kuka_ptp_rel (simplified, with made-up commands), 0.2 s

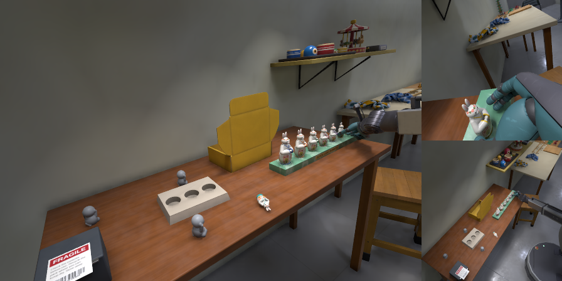R joints 41 76 165 -53 -27 136, 640 -575 54, 78 -32 -54, -43 -90 -9, 50, tips 15 14 122, 23 80 123, 7 79 123, -9 30 76, -18 32 67. Torso joints 577. Base. Camera 527 562 415, 60 -73 -33, -79 -61 -10

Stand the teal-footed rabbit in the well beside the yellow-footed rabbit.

PTP_REL {A1 0.42, A2 -0.03, A3 -12.1, A4 0.33, A5 0.34, A6 -0.49}
GRIP(47.9)
SET_ring({ring_x 0.1, ring_y 0.6, ring_z 1.5})
SET_little({little_x -0.3, little_y 0.2, little_z 3.9})
